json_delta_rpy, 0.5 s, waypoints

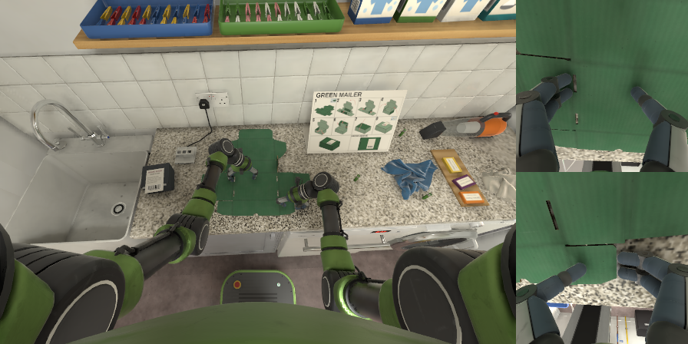R 437 -144 4, 0 14 -99, 1 -99 -14, 40, tips 0 -29 130, 12 28 130, -12 28 131. L 575 70 18, 0 1 -100, 1 -100 -1, 85, tips 0 51 145, 12 -51 146, -12 -51 146. Base. Head 0 60. Camera 95 -1 895, 50 0 -86, 0 -100 0

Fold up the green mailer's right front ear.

{"right": {"position": {"x": 0.6, "y": 7.5, "z": 3.0}, "rotation": {"roll": 0.0, "pitch": -0.3, "yaw": 0.0}, "thumb": {"thumb_x": 0.0, "thumb_y": -0.1, "thumb_z": 0.2}, "index": {"index_x": 0.0, "index_y": -0.6, "index_z": 0.6}, "middle": {"middle_x": 0.0, "middle_y": 0.3, "middle_z": 0.7}}, "left": {"position": {"x": -1.7, "y": 1.6, "z": -11.9}, "rotation": {"roll": -0.2, "pitch": -0.1, "yaw": -0.3}, "grip": 0.65, "thumb": {"thumb_x": 0.0, "thumb_y": -1.6, "thumb_z": 0.6}, "index": {"index_x": 0.0, "index_y": 1.1, "index_z": 0.7}, "middle": {"middle_x": 0.0, "middle_y": 2.5, "middle_z": 0.4}}, "base": {"forward": -0.4, "left": 0.4, "turn_left": 0.0}}
